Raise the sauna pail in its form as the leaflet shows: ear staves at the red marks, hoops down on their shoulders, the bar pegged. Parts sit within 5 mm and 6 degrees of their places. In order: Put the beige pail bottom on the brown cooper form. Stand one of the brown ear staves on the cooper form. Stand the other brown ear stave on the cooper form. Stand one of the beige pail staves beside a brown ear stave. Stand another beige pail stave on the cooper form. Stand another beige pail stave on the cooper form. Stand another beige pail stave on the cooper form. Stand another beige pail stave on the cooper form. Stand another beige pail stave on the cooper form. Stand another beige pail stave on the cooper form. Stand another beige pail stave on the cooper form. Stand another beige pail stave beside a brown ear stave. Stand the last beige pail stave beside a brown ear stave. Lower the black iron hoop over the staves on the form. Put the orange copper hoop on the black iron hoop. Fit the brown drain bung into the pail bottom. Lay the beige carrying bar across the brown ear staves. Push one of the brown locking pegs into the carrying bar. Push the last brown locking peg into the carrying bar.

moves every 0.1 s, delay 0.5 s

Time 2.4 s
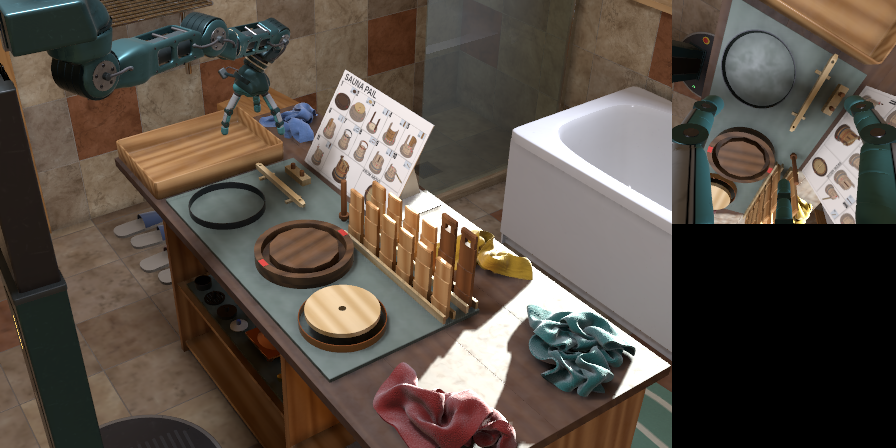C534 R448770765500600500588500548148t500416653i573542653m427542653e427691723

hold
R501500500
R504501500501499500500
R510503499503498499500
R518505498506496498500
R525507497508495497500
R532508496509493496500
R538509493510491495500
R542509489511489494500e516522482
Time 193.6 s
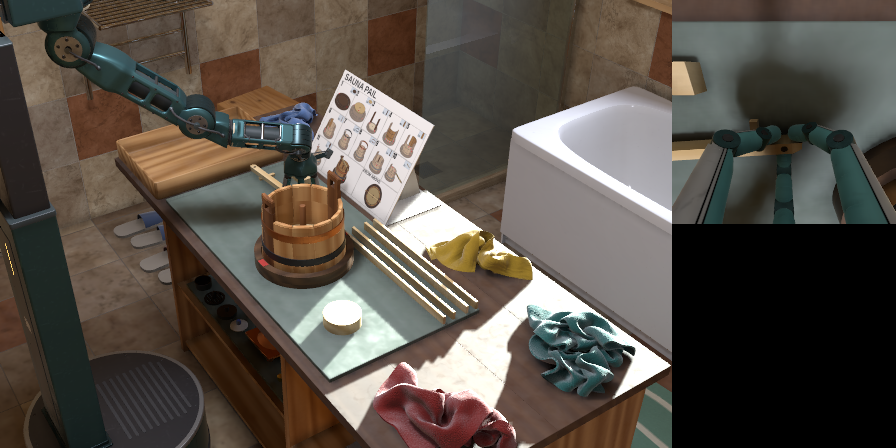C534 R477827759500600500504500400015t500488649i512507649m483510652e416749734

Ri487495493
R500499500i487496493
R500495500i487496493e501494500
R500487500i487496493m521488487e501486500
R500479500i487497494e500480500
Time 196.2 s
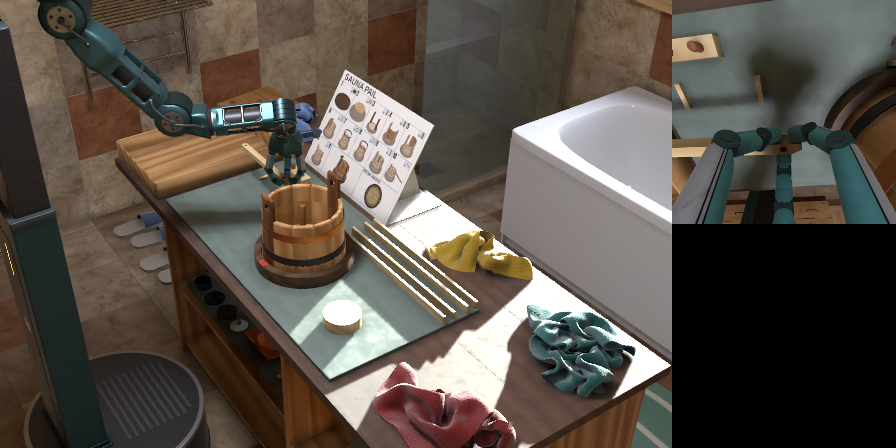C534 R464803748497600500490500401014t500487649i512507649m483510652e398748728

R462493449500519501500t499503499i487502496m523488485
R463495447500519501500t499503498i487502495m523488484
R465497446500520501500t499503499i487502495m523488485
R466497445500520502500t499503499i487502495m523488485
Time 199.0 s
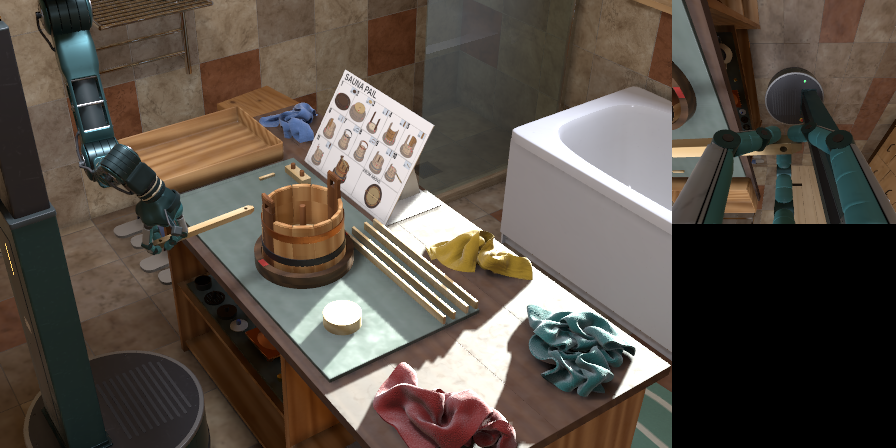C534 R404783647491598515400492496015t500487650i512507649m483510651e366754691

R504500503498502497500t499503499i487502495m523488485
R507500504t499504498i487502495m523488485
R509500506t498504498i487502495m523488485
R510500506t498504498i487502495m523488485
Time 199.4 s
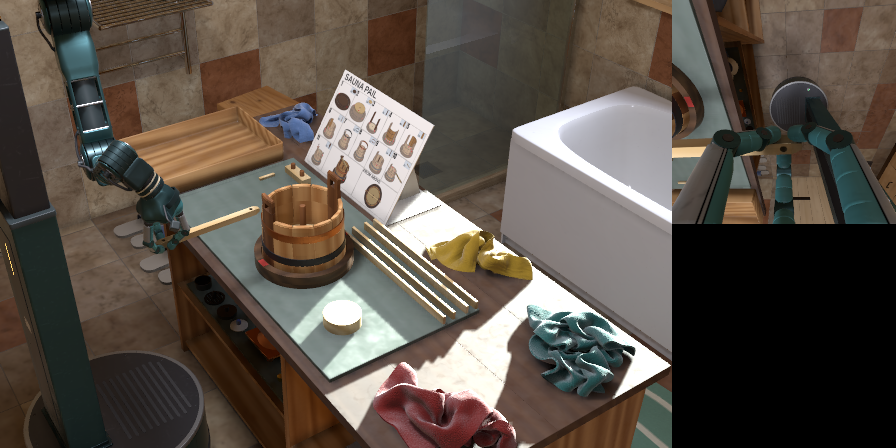C534 R406784648499600508400499501015t500487649i512507649m483510651e364756696

R510500506t498503498i487502495m523488485
R508500505t498503498i487502495m523488485
R505500504t498503498i487502495m523488485
Rt499503499i487502495m523488485
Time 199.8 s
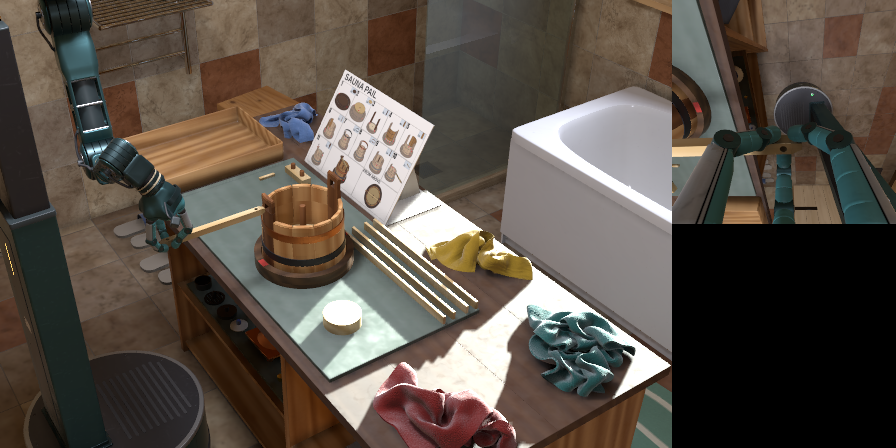C534 R408784649501600506400501503015t500487650i512507649m483510651e364757699

Rt499503499i487502495m523488485
Rt499504499i487502495m523488485
Rt499504498i487502495m523488485
R501500500t498504498i487502495m523488485
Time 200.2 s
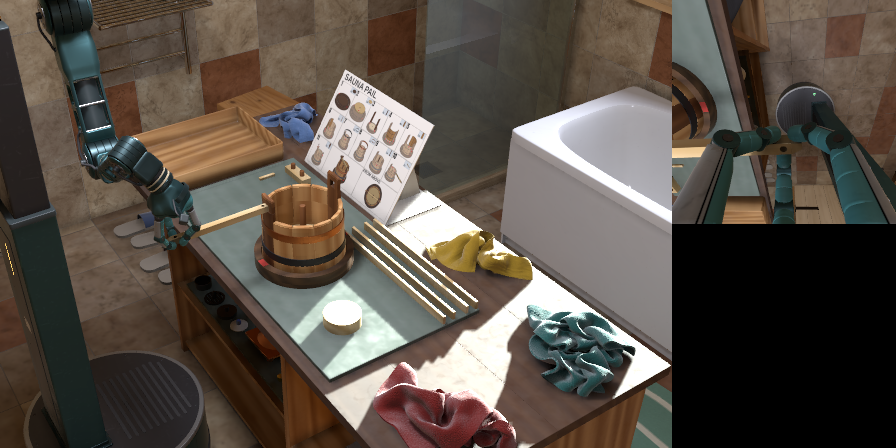C534 R412784652501600506400501503015t500487649i512507649m483510651e365757699

R506500504t498503498i487502495m523488485
R513500508t498503498i487502495m523488485
R520500513t498503498i487502495m523488485
R526499517t499504498i487502495m523488485
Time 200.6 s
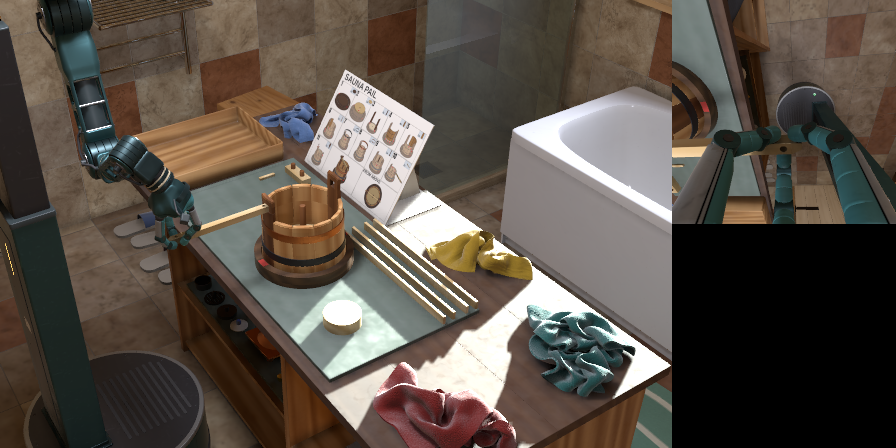C534 R412784652501600506400501503015t500487650i512507649m483510651e365757700

R529499519t499503499i487502495m523488485
R530500519t499503499i487502495m523488485
R530500519t499503499i487502495m523488485
R531500519t498504498i487502495m523488485
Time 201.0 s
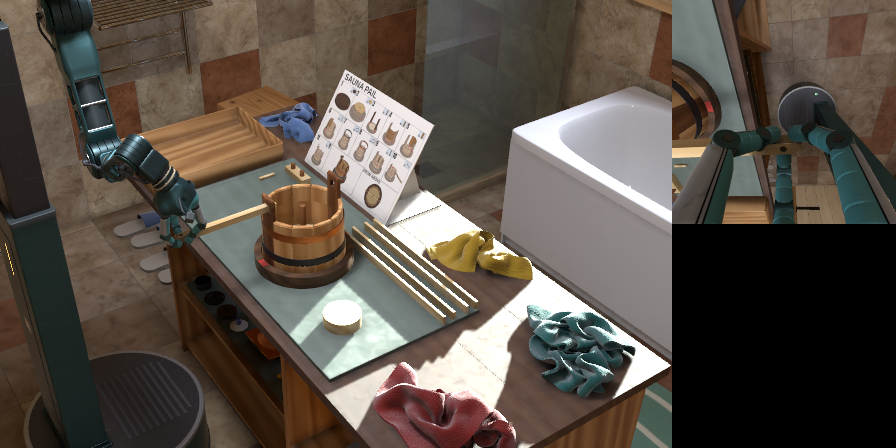C534 R417784655501600506400501503015t500487649i512507649m483510651e366757701

R531499519t498504498i487502495m523488485
R530499519t498504498i487502495m523488485
R526500516t498503498i487502495m523488485
R521500513t498503498i487502495m523488485
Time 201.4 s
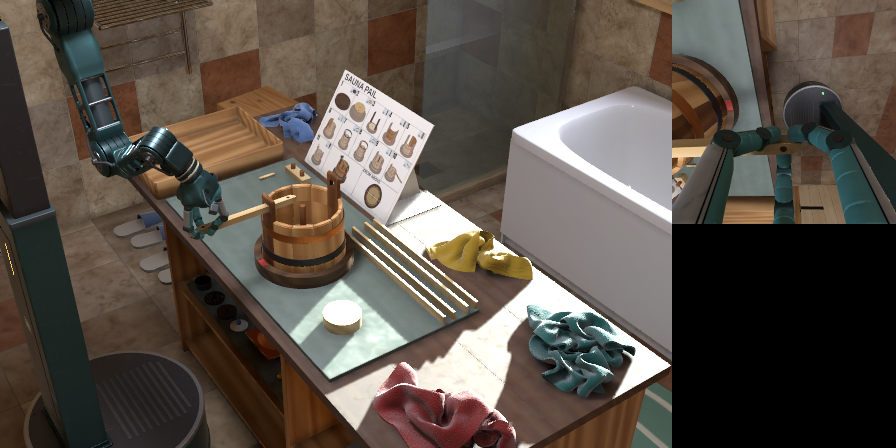C534 R429784663501600506400501503015t500487650i512507649m483510651e371757703

R514499509500500499500t498503498i487502495m523488485
R507499504t499504499i487502495m523488485
R502500501t499504499i487502495m523488485
Rt499503499i487502495m523488485
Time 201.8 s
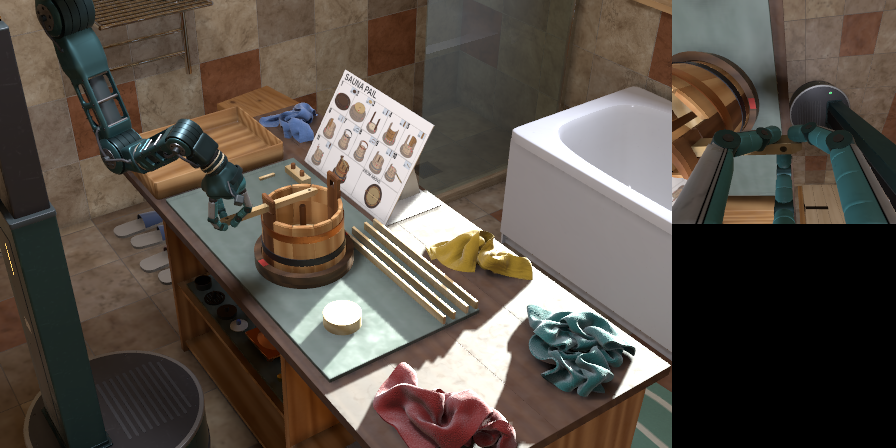C534 R441784671501600506400501503015t500487649i512507649m483510651e377756705

Rt498503498i487502495m523488485
Rt498503498i487502495m523488485
R500500501t498504498i487502495m523488485
R503500502t498504498i487502495m523488485
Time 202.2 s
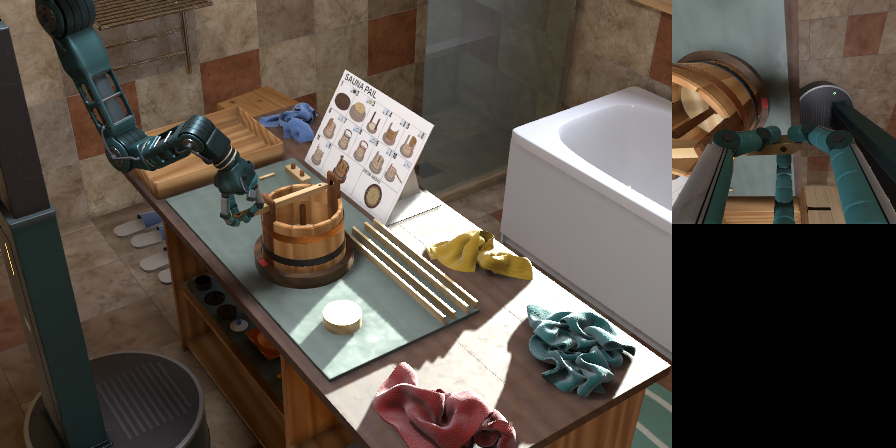C534 R445784673502600506400501503015t500487650i512507649m483510651e379755705

R506500504500501499500t498503498i487502495m523488485
R508500505t498503498i487502495m523488485
R509500506t498503498i487502495m523488485
R509499506t499503499i487502495m523488485
R509499506t499503499i487502495m523488485
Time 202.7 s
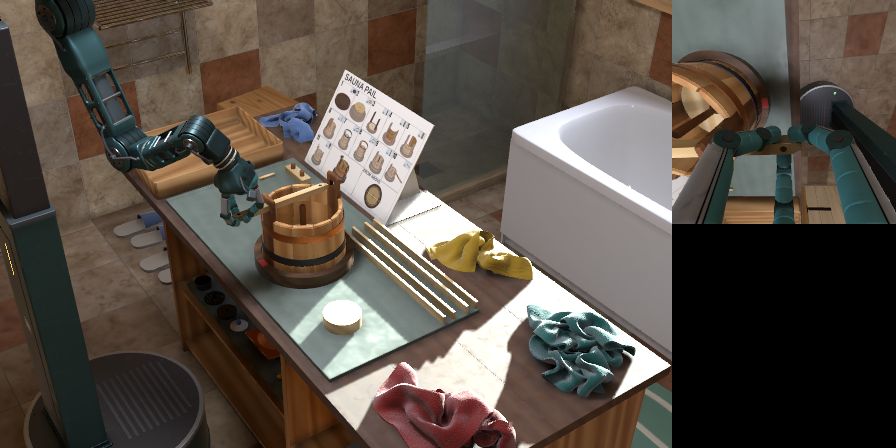C534 R446784674502600506400501503015t500487649i512507649m483510651e379755705

R509500506t499504499i487502495m523488485
R509500505t498504498i487502495m523488485
R507500504t498504498i487502495m523488485
R504500503t498504498i487502495m523488485
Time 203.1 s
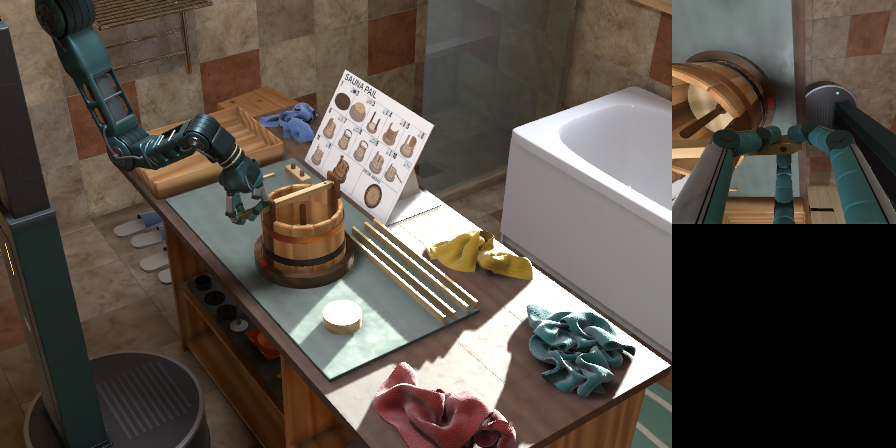C534 R449784676502600506400502504015t500487649i512507649m483510651e380755706

Rt498503498i487502495m523488485
Rt498503498i487502495m523488485
Rt498503498i487502495m523488485
R500500500t498504498i487502495m523488485
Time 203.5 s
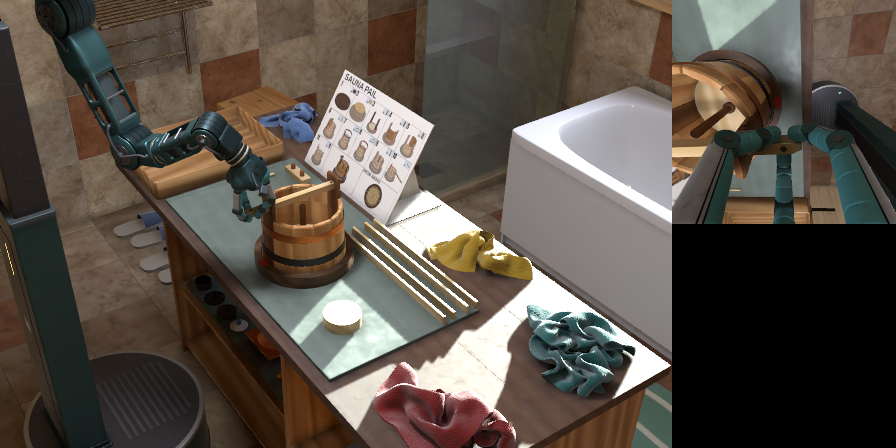C534 R453784678502600506400502504015t500487650i512507649m483510651e382754706

Rt499503499i490501497m518490490
Rt500501500i497501499m507497497
Rt500499500i501500500m499500500
Rt500498500i501501500
Rt500498500i502501500m499500500
Rt500497500i502501500m499500499
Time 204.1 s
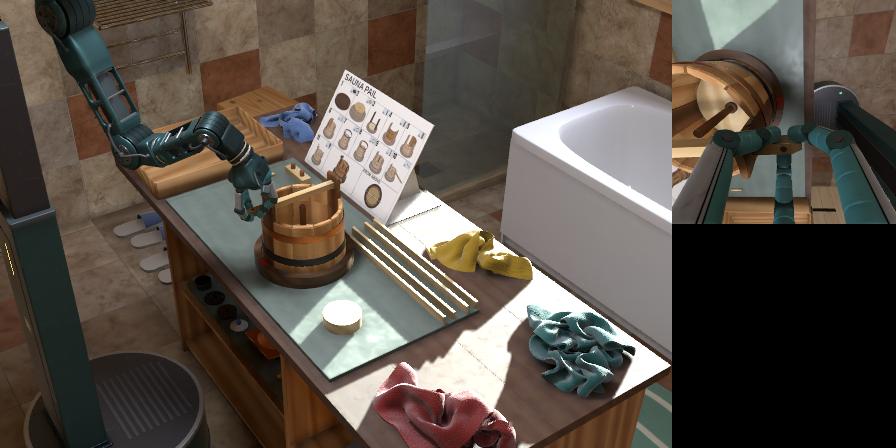C534 R453784678502600506400502504015t500487649i512507649m483510651e382754706

Rt500493501i506503501m496502500
Rt500491502i507504502m495503500
Rt500492502i507504502m496502501
Rt500495501m499500500
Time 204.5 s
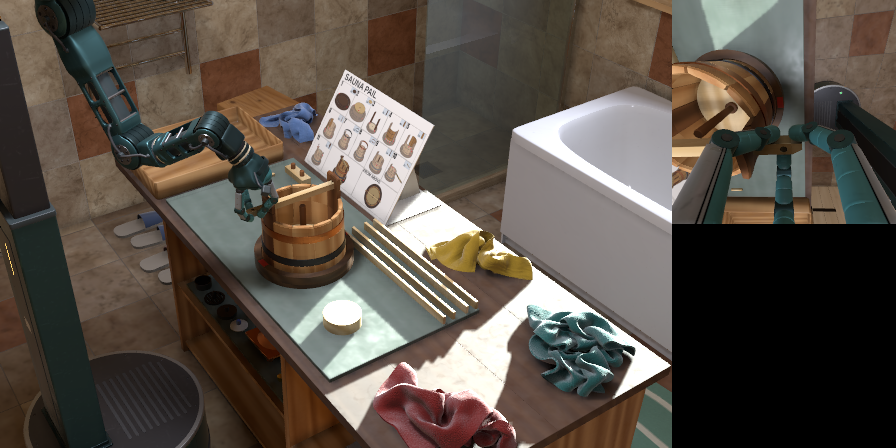C534 R453784678503600506400502504019t500485650i514508650m480511652e382754706

R499500499t500497501i503502501
R492500495
R485500491
R483499489t500499500
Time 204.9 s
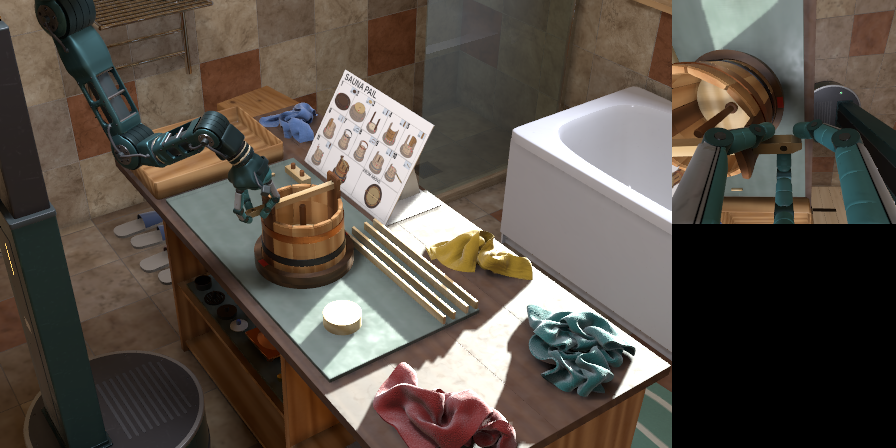C534 R453784678503600506400502504033t500476651i520512651m476514652e382754706

R485499488499500500500
R493500489
R502500490
R507499491
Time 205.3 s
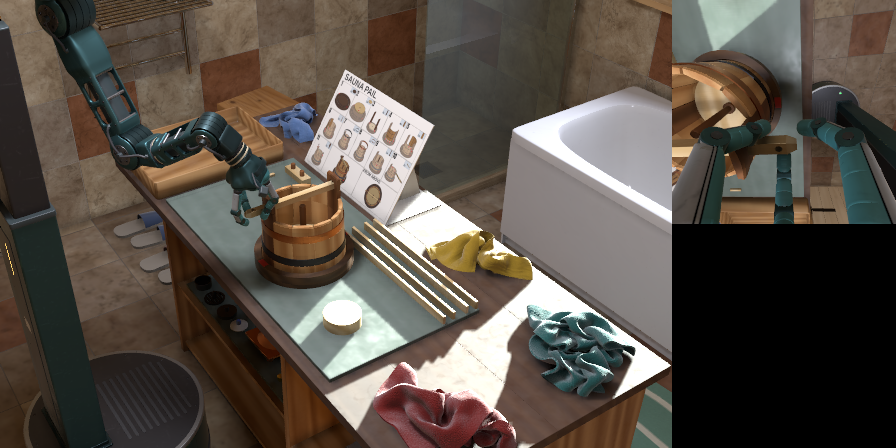C534 R450784677503600506400502504037t500473652i523513652m476514652e380755706

R507499492
R507499498
R509500504
R511500507
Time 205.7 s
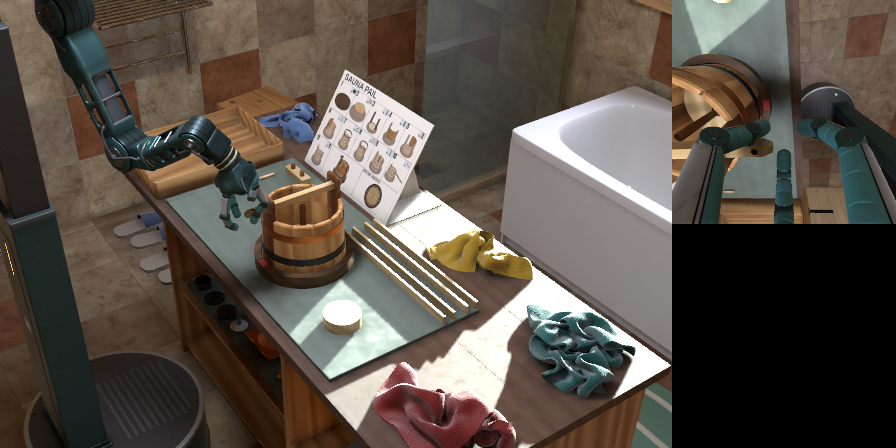C534 R447784672503600505400502504038t500473652i523513652m476514652e379755704

R511500507
R508500506
R505500504
hold
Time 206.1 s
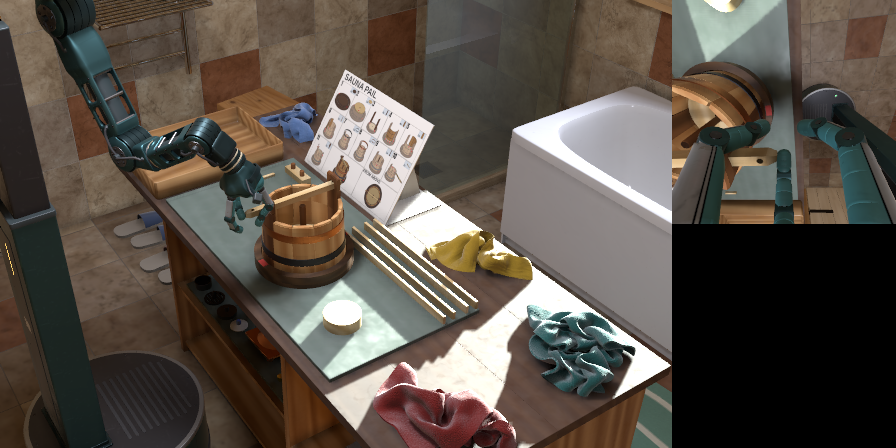C534 R450784671502600505400502504038t500473652i523513652m476514652e382753703

hold
R500499500
hold
R499500499t500502500i498499500m501499500
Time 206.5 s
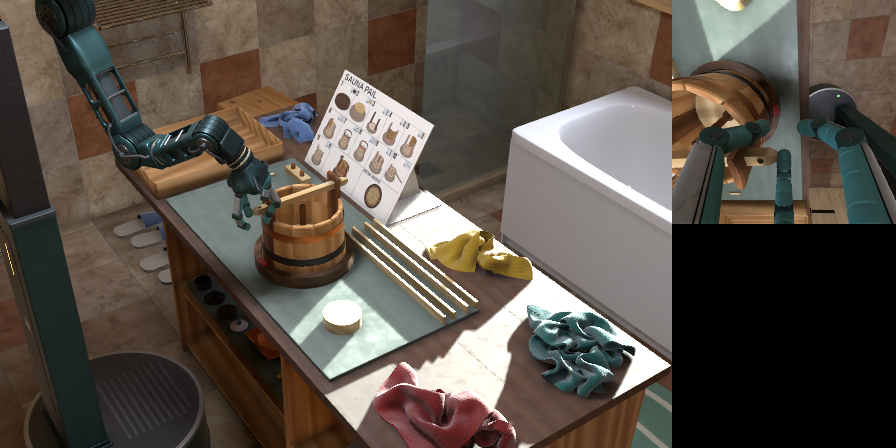C534 R454784673502600505400502504038t500473652i523513652m476514652e384753704

R491500496t500504500i496498500m503498500
R481498493t500504500
R473495497500498501500t500503500m503498500
R471492505500496501500t500504499i495497498m504497499
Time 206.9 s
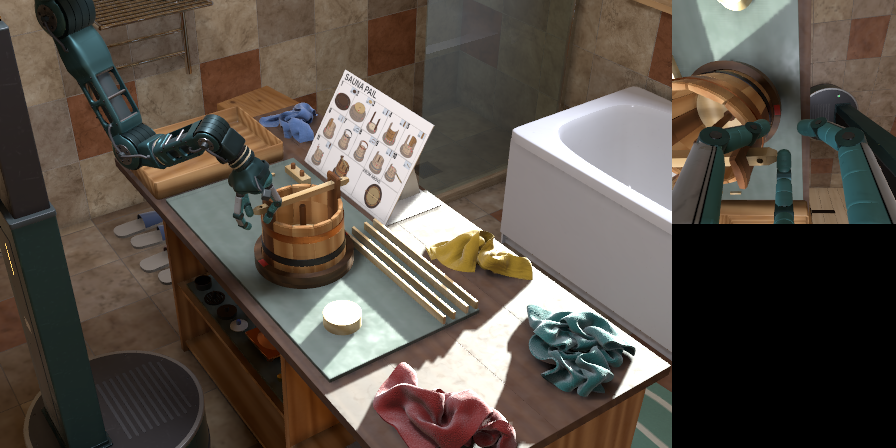C534 R454783673503600505400502504038t500473652i523513652m476514652e384753704

R474491517500494501500t500501500i499500500m501500500
R480492527500493501500t500503499i496498499m504498499
R489496538500491501500t500499501i502501501m500500501
R498500546500489502500
